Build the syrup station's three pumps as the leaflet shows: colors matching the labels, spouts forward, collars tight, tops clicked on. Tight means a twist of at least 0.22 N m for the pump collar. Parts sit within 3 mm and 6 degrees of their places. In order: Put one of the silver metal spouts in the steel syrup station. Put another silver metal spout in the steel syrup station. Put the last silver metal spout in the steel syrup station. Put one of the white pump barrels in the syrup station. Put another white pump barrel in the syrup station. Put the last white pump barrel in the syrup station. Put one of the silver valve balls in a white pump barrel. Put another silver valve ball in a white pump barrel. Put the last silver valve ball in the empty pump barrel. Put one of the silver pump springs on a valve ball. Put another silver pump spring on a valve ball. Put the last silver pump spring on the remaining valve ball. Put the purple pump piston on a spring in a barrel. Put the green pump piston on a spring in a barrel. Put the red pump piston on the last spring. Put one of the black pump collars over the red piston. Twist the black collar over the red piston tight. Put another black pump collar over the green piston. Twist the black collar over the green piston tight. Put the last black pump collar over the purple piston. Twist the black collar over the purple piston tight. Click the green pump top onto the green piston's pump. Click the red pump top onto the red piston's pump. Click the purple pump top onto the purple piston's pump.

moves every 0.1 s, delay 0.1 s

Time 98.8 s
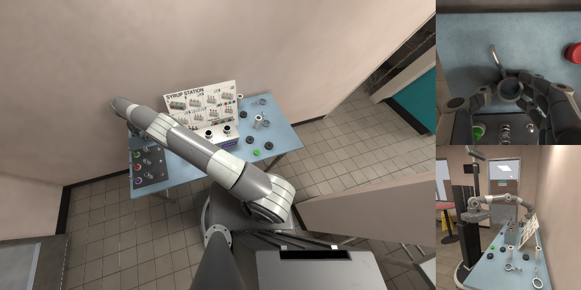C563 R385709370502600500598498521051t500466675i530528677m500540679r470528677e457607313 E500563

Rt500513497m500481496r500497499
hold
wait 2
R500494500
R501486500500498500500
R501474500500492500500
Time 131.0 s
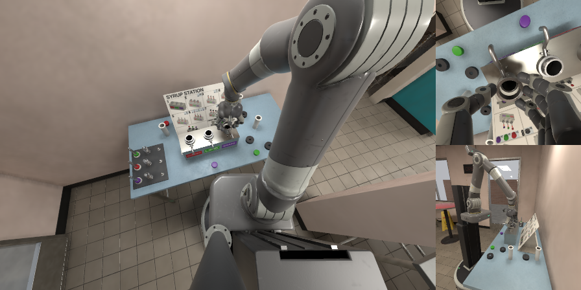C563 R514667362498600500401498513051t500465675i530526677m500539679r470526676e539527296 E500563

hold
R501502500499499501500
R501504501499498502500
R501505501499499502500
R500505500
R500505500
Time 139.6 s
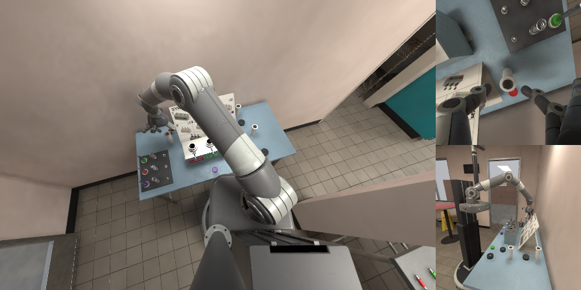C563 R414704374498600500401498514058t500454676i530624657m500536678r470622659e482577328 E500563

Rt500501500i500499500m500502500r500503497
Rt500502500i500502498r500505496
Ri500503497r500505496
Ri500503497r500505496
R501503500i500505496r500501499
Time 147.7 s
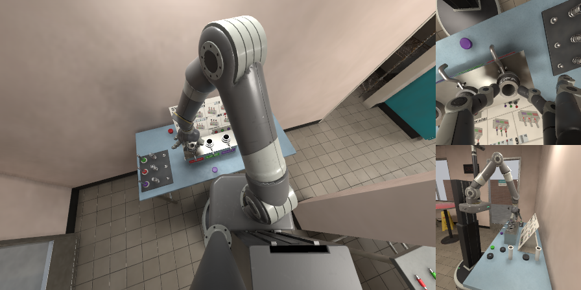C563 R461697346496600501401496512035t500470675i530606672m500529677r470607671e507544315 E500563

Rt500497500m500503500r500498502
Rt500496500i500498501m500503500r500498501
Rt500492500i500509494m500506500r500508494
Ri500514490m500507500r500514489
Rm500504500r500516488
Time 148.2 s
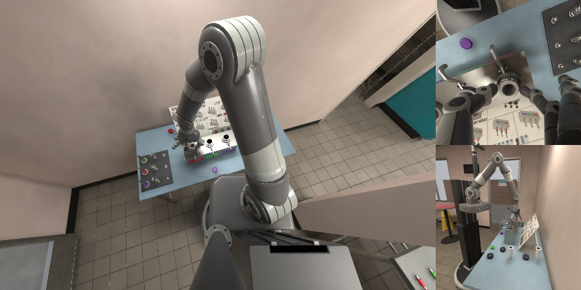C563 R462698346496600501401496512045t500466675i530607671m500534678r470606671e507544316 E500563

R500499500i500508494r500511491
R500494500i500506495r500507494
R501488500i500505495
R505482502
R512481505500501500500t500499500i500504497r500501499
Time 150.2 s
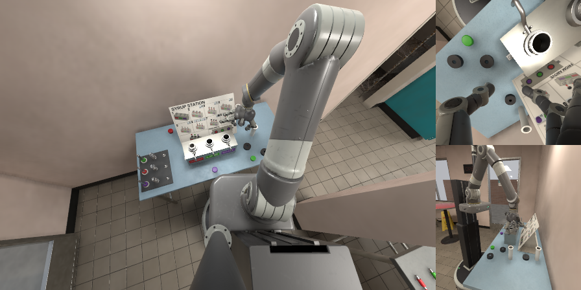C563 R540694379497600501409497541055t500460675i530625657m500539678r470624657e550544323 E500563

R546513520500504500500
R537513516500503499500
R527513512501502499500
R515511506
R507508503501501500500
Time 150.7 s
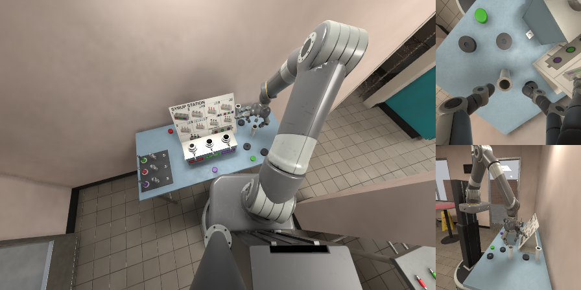C563 R563701388497600501412497547056t500460675i530625657m500539678r470624657e562553329 E500563

R503505501
hold
hold
hold
R499503499
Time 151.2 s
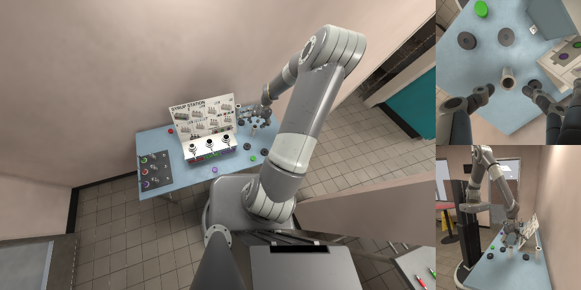C563 R565704389497600502412497548056t500460675i530625657m500539678r470624657e564555330 E500563

R498507498
R498512498
R499514499
R500511500
R501507500t500504500m500497500
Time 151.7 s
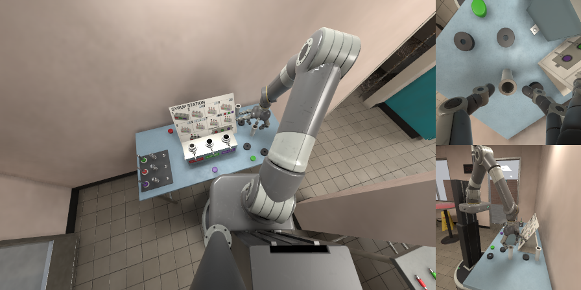C563 R565708389497600501412497548056t500460675i530625657m500539678r470624657e564557333 E500563

R500504500m500496500
R500502500
Rt500504500m500496500
R500500500t500504500m500496500
Rt500504500m500496500
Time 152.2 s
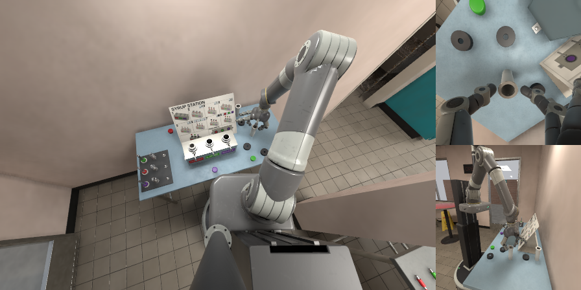C563 R565711389497600502412497548047t500464675i530625657m500534678r470624657e564559334 E500563

Rt500504500m500496500
Rt500504500m500496500
Rt500504500m500496500
Rt500502499m500496499
Rt500510497i500494505m500484495r500495504
Rt500517494i500493506m500472490r500493506
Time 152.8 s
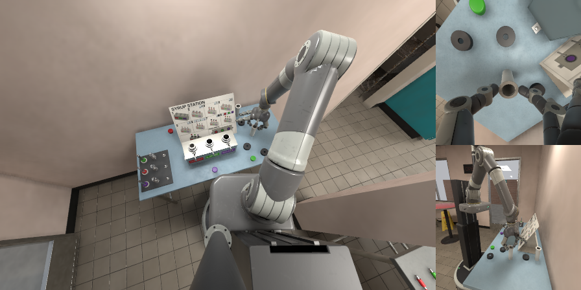C563 R565711389497600502412497548039t500468676i530625657m500531678r470624657e564559334 E500563

Rt500520493i500493506m500470488r500492506
R500499500t500521493i500492506m500470489r500492506
R500493500i500492506r500492506
R499485500i500492506r500492505
R497472499499500499500i500492505r500492505
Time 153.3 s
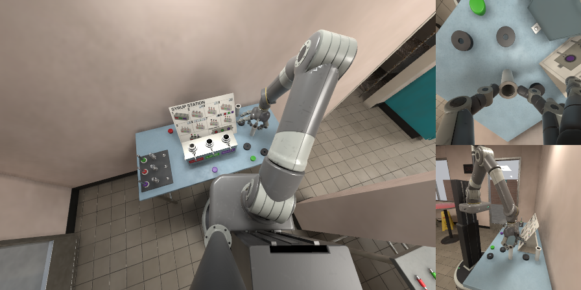C563 R565710389497600502412497548035t500470675i530614665m500528677r470614665e564558333 E500563

R494460497499501499500i500492505r500492505
R485452493499501498500i500492505r500492505
R475449489499501498500i500492505r500492504
R464453486498501498500r500492504
R457460483497502498500i500497501r500493504
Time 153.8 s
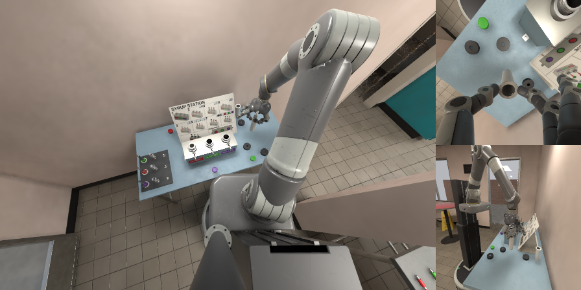C563 R558687386500600501413499549035t500470675i530603673m500528677r470602672e556543321 E500563

R452467481497502498500
R448473479498501497500i500499500r500497502
R446478478498501497500t500520494i500497501
R445482478497502498500
R445485478497502498500i500496502
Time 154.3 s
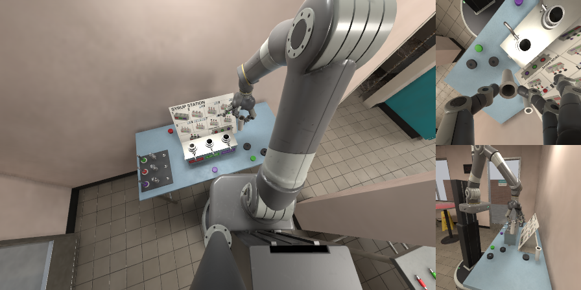C563 R532670375505600498414505552035t500470675i530599675m500528677r470595676e541532307 E500563

R445487478498501498500
R444489477498501498500
R444491477498501498500
R448496479498501498500
R454501481498501499500
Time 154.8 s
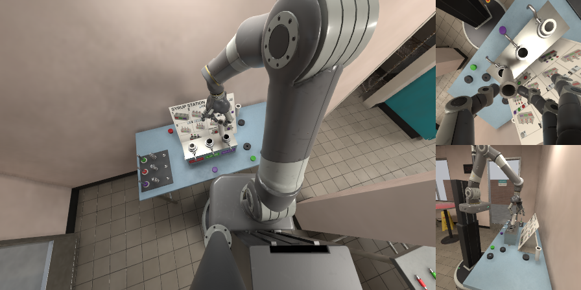C563 R501663363509599495416511554035t500470675i530595677m500528677r470595676e530530300 E500563

R465508486
R477514490499500500500
R489515495
R497511499
R501506500
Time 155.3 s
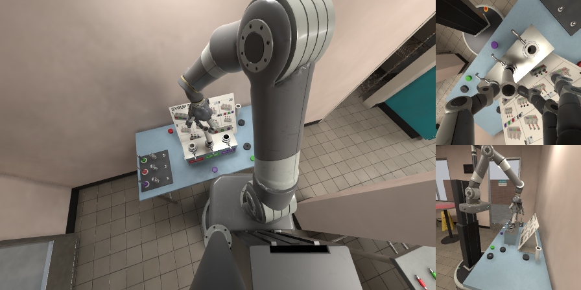C563 R484668356512599493417514554035t500470675i530595677m500528677r470595676e522533304 E500563

hold
hold
hold
R500501501501500500500
R500503501
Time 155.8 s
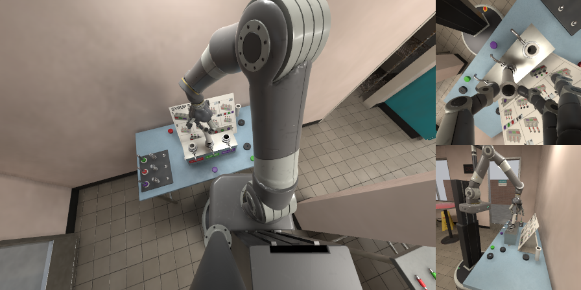C563 R484669356511599493417513554035t500470675i530595677m500528677r470595676e522533305 E500563

R501505500501500500500
R501505500
R500505500
R500503500501500501500
R501501499502500502500
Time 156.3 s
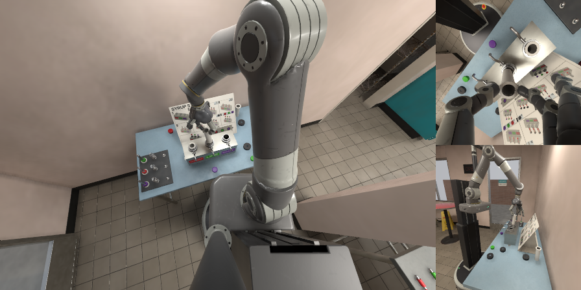C563 R484672356511599494417512555035t500470675i530595677m500528677r470595676e521534306 E500563

R504500497502500504500
R505499497503500505500
R506500497504500505500
R506501496503500505500
R505500496503500505500
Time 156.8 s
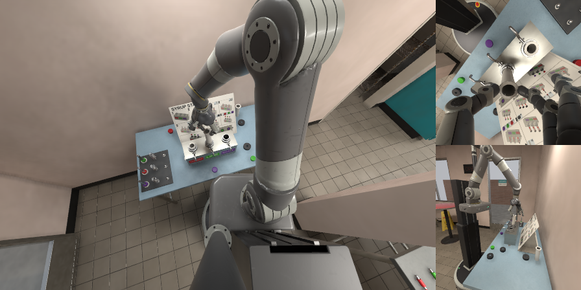C563 R486672355504600499417504555035t500470675i530595677m500528677r470595676e525531302 E500563

R505500497503500505500
R503502498
R501505499
R500506501
R500505500
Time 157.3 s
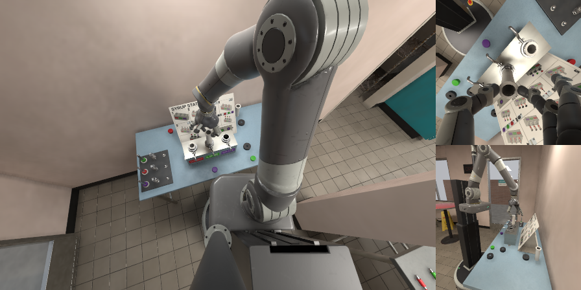C563 R487673354498600503417496555035t500470675i530595677m500528677r470595676e527530300 E500563

hold
hold
hold
R500506501
R500513500
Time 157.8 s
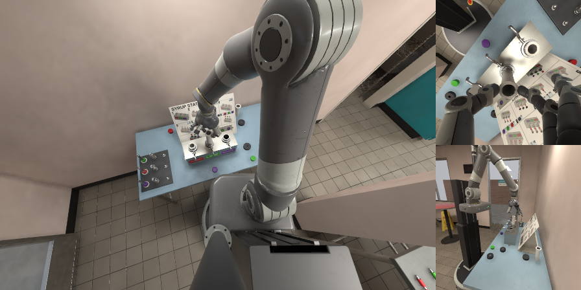C563 R487675354498600503417497555035t500470675i530595677m500528677r470595676e527530301 E500563

R500521500
R500527500
R500529500
R500528500
R500525500
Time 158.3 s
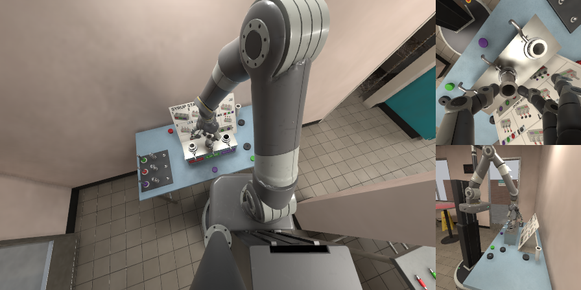C563 R487687354498600502417497555035t500470675i530595677m500528677r470595676e523535310 E500563

R500520500
R501514500
R500508500
R500503500
hold
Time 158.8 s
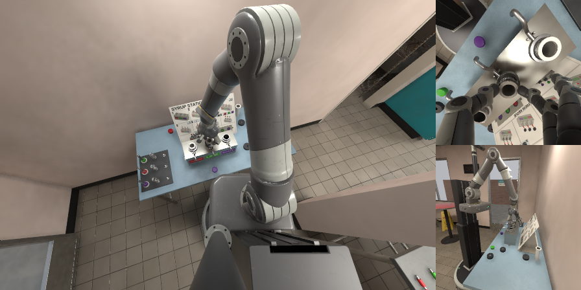C563 R487697354498600503417497555035t500470675i530595677m500528677r470595676e519541317 E500563

hold
R500501501t500515495m500477492
R500502501t500505499m500492498
Rt500499500m500501500
Rt500498500m500502500
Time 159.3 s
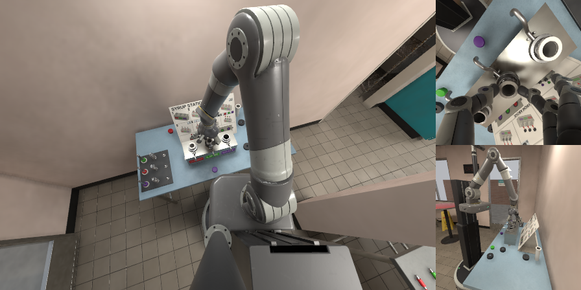C563 R487697354498600503417497555035t500470675i530595677m500528677r470595676e519541317 E500563

Rt500497500m500503500
Rt500496500m500504500
Rt500493500i500515492m500506500r500514492
Rt500492500i500520488r500517491
Rt500495500i500521487r500517490
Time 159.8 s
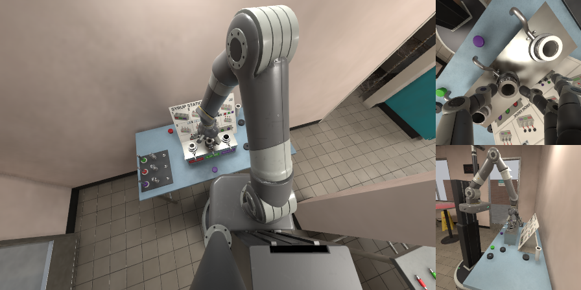C563 R487698354498600503417497555045t500465675i530597676m500533677r470597676e519541317 E500563

R500498499t500498500i500516489r500516489
R500493499i500512491r500513490
R501486501500501500500m500501501r500511491
R503479504500506500500i500503497
R506474508499512500500t500499500i500502498m500502500
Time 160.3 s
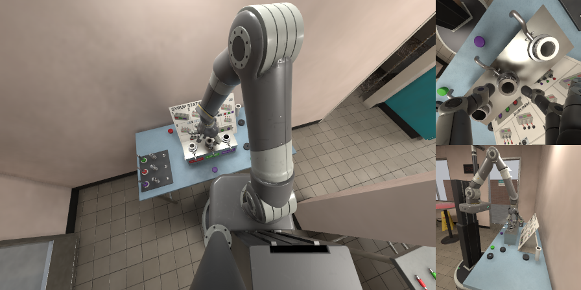C563 R488694354498600503417496555053t500460675i530623659m500537678r470622660e520539315 E500563

R510474517499520499500i500503497m500501500
R515476525499527498500
R517479528498531499500
R517482528498533499500i500504496
R518485527498534499500
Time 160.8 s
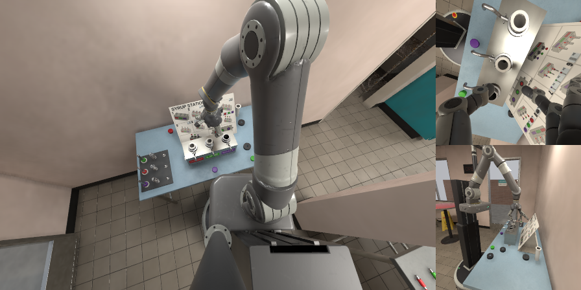C563 R494681364500600502447499585055t500460675i530622660m500538678r470624657e524535309 E500563

R517486526498535499500
R516487526498535499500i500503497
R516488526498535499500
R516490525498535500500
R515490525499536500500
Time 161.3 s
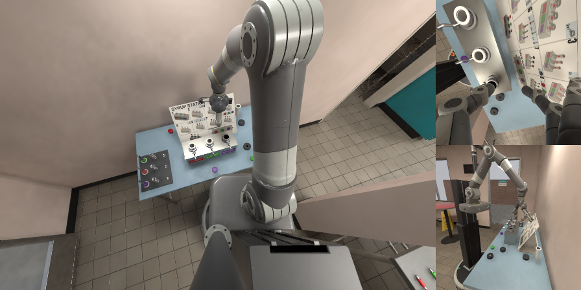C563 R503673379501600497513503599055t500460675i530621660m500538678r470624657e524537312 E500563

R516490525499536500500i500503497
R516490524498535501500
R516490525499535502500
R517491525499535501500i500503497
R517491525499535501500
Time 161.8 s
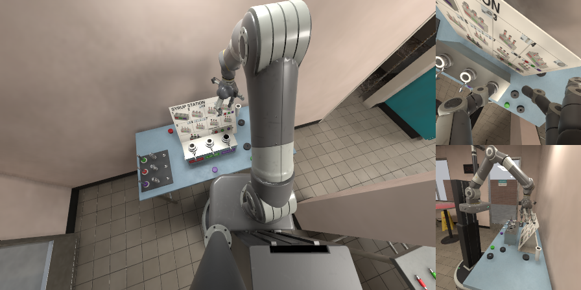C563 R512667393496600494574507567055t500460675i530620661m500538678r470624657e524540317 E500563

R516491526499535502500i500503497
R517492527500535502500i500503497
R519494527500535502500i500503497
R519495528500534502500i500503497
R519497530501533502500i500503497
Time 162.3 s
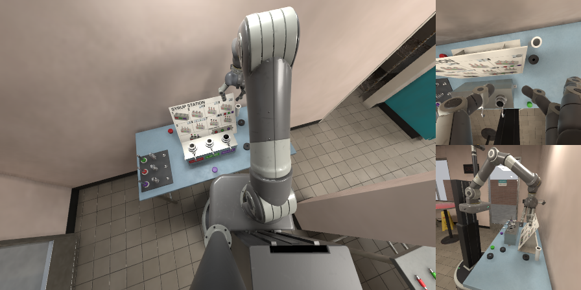C563 R522663407490599497599510504055t500460675i530617663m500538678r470624657e524545324 E500563

R521501532501532502500
R522505534501530501500i500505496
R522514534501523501500i500506495
R521524533501515501500
R518539528501508500500i500505496
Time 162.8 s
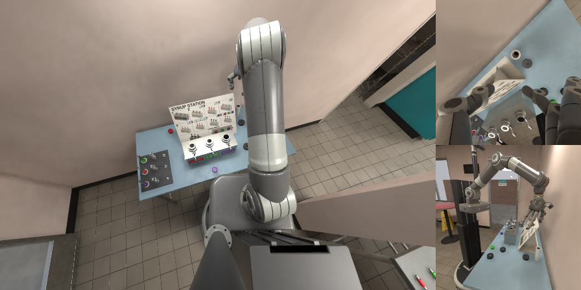C563 R533665426487599504585513449055t500460675i530618663m500538678r470624657e525556335 E500563

R514552521i500505496
R508557512i500505496
R502554505502499500500i500504497
R500545500
R500534499
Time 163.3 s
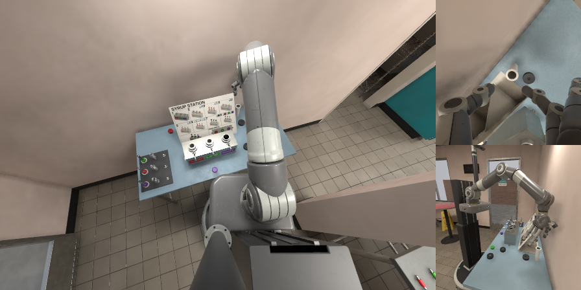C563 R540691435487599505581513443055t500460675i530623658m500538678r470624657e529575348 E500563

R500523499
R499514500
R499505500
R500501499
hold
